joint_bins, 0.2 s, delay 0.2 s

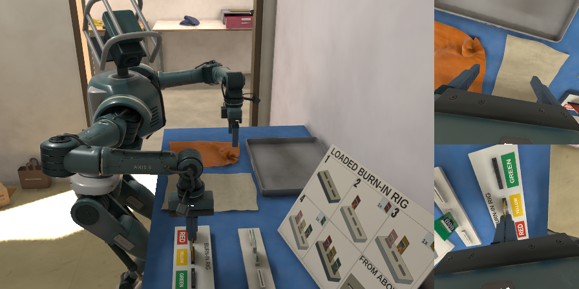R joints 68 113 -72 113 97 -85 91, 253 -536 99, 0 0 -100, -100 1 0, 0. L joints 97 4 -82 86 -84 99 -97, 412 -64 166, 0 0 -100, 0 -100 0, 110. Torso joints 290. Base. Camera 256 -1368 742, 7 90 -42, 100 -7 0

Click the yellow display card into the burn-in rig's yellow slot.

128 128 128 128 128 128 128 70 128 128 128 128 128 128 128 255 128 128 128 128
